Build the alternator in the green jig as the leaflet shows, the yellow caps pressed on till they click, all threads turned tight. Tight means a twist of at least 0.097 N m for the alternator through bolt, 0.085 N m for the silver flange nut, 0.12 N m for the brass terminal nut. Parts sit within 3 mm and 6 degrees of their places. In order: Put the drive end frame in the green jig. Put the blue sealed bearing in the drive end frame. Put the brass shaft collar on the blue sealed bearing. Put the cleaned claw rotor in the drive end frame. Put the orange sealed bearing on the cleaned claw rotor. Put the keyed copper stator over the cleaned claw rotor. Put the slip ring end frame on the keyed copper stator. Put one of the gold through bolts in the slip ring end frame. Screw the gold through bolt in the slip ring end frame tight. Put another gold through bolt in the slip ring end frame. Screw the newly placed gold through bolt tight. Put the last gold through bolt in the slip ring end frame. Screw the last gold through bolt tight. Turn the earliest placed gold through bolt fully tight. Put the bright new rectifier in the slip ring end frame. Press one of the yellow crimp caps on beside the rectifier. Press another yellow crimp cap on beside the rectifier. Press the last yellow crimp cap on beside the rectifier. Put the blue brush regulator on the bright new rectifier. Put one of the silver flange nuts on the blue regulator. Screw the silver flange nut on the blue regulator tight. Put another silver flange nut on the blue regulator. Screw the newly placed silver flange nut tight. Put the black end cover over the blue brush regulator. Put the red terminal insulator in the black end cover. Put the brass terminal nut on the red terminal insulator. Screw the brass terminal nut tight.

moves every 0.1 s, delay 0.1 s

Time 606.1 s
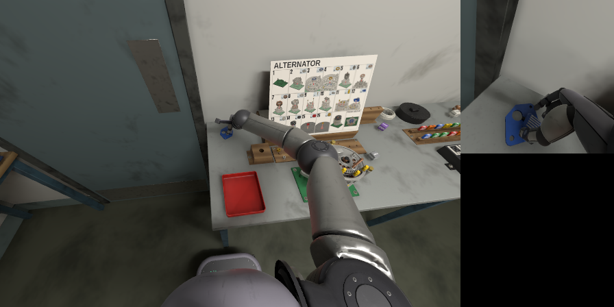C555 R502650391468595504513500599024t513514605i513565606m505536562r491533555e558588308 E494554

hold
Rt500506500i500496500
R499499499i500495500
Rt500506500i500495500
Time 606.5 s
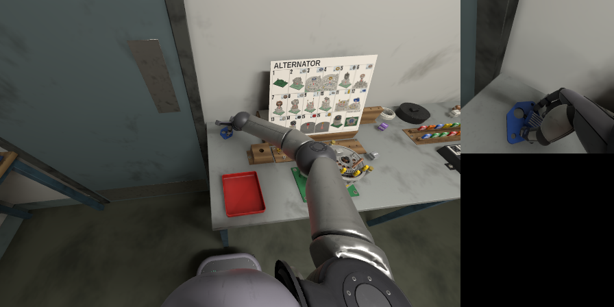C555 R502651391468595504513500599021t513516605i513563606m505536562r491533555e558589308 E494554

Rt500505500i500495500
Rt500505500i500494500
Rt500505500i500494500
Rt500505499i500495499
Rt501513496i502487496m500500498r500500498
